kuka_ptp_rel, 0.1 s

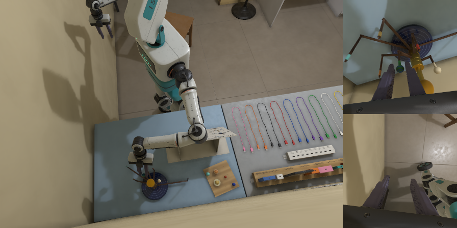R joints 85 110 -65 128 -76 104 -41, 240 -460 301, 0 0 -100, -87 49 0, 52. L joints 89 73 -101 103 -120 77 89, 495 492 168, 27 35 -90, -80 60 0, 27. Torso joints 399. Base. Camera 393 752 1395, -18 -37 -91, -85 53 -5

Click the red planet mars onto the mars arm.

R: PTP_REL {A1 0.01, A2 0.07, A3 -0.03, A4 0.01, A5 0.00, A6 -0.03, A7 -0.07}
L: PTP_REL {A1 1.18, A2 0.52, A3 0.91, A4 1.72, A5 0.69, A6 2.23, A7 0.07}
L: GRIP(32.5)
